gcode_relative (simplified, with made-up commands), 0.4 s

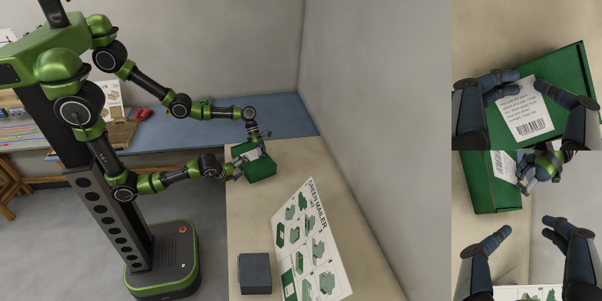R 592 -122 165, 82 47 -33, 33 8 94, 49, tips 0 -34 145, 12 33 147, -12 33 146. L 722 43 77, 30 -6 -95, -21 -98 0, 19, tips 0 19 128, 12 -18 131, -12 -17 128. Base. Camera 458 -985 992, 5 77 -63, 99 -14 -10

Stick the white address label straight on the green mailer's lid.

T1 G91 G1 X0.4 Y-0.2 Z0.0 A0.0 B0.0 C0.0 S49.8
T2 G91 G1 X-29.8 Y-8.0 Z-0.5 A0.0 B0.0 C0.0 S21.6
T2 M100 (thumb) 0.0 1.1 0.3
